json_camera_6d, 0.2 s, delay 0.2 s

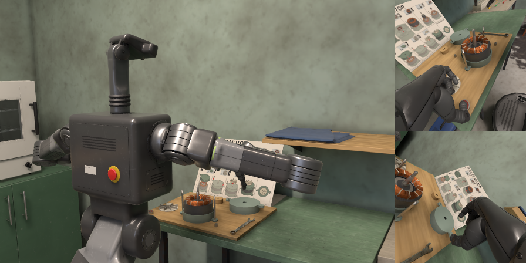R 172 195 1487, 22 83 51, -19 -48 86, 28, tips 15 17 124, 15 76 125, 7 43 74, -10 41 66, -21 39 60. L -190 281 1612, 15 97 -19, -94 8 -33, 27, tips 16 -18 106, 16 -76 108, 6 -44 74, -10 -40 66, -22 -39 60. Base. Camera 595, -2 -99 -15
{"right": {"position": [0.172, 0.195, 1.487], "rotation": [-0.957, 0.284, -0.051, -0.188, -0.479, 0.857], "gripper": 0.028, "thumb": [0.015, 0.017, 0.124], "index": [0.015, 0.076, 0.125], "middle": [0.007, 0.043, 0.074], "ring": [-0.010, 0.041, 0.066], "little": [-0.021, 0.039, 0.060]}, "left": {"position": [-0.190, 0.281, 1.612], "rotation": [0.306, -0.233, -0.923, -0.940, 0.079, -0.331], "gripper": 0.027, "thumb": [0.016, -0.018, 0.106], "index": [0.016, -0.076, 0.108], "middle": [0.006, -0.044, 0.074], "ring": [-0.010, -0.040, 0.066], "little": [-0.022, -0.039, 0.060]}, "base": [0.000, 0.000, 0.000]}

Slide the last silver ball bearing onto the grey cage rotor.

{"right": {"position": [0.172, 0.195, 1.487], "rotation": [-0.958, 0.283, -0.051, -0.187, -0.479, 0.857], "gripper": 0.028, "thumb": [0.015, 0.017, 0.124], "index": [0.015, 0.076, 0.125], "middle": [0.007, 0.043, 0.074], "ring": [-0.010, 0.041, 0.066], "little": [-0.021, 0.039, 0.059]}, "left": {"position": [-0.202, 0.321, 1.621], "rotation": [0.249, -0.209, -0.946, -0.962, 0.061, -0.267], "gripper": 0.027, "thumb": [0.016, -0.018, 0.106], "index": [0.016, -0.076, 0.108], "middle": [0.006, -0.044, 0.074], "ring": [-0.010, -0.040, 0.066], "little": [-0.022, -0.039, 0.060]}, "base": [0.000, 0.000, 0.000]}
